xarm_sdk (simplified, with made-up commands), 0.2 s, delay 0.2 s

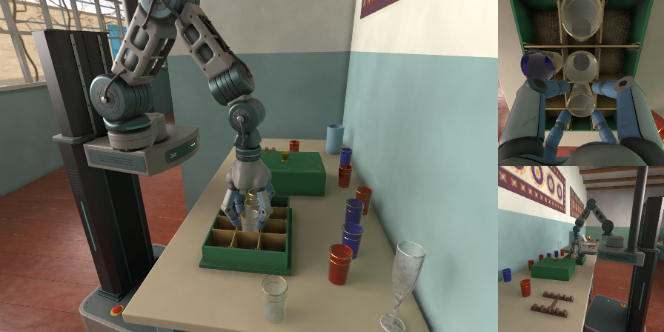R 474 -123 86, 0 -1 -100, 85 -53 0, 62, tips 0 -40 157, 39 0 157, 0 41 158, -40 0 157. Base. Camera 708 -690 481, -35 85 -39, 93 37 -2
arm.set_servo_cartesian([474.2, -123.0, 86.0, 179.8, 0.4, 58.0])
arm.set_gripper_position(328)
arm.move_thumb(0.0, -39.6, 157.3)
arm.move_index(39.2, 0.0, 157.0)
arm.move_middle(0.0, 41.3, 157.5)
arm.move_ring(-39.7, 0.0, 157.3)
base.move(0.0, 0.0, 0.0)

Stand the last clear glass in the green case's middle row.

arm.set_servo_cartesian([475.5, -124.9, 107.7, 179.8, 0.4, 58.0])
arm.set_gripper_position(324)
arm.move_thumb(0.0, -41.0, 157.2)
arm.move_index(39.7, 0.0, 156.8)
arm.move_middle(0.0, 40.0, 157.4)
arm.move_ring(-41.5, 0.0, 157.2)
